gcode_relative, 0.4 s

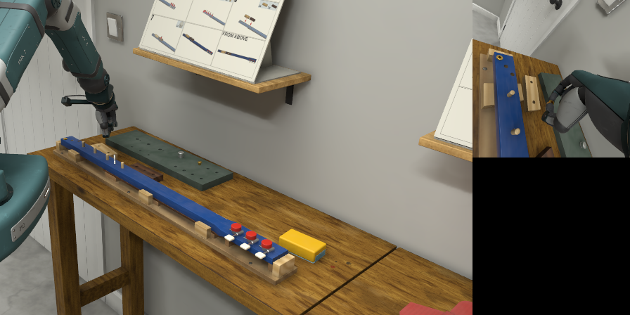R 161 661 947, 9 3 -100, 5 100 3, 1, tips 17 35 106, 19 56 107, 6 44 63. Base. Camera 486 -856 1547, 3 92 -39, 100 -1 5

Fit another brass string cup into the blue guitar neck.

G91 G1 X-84.7 Y19.4 Z-0.7 A0.2 B0.1 C7.3 S0.0
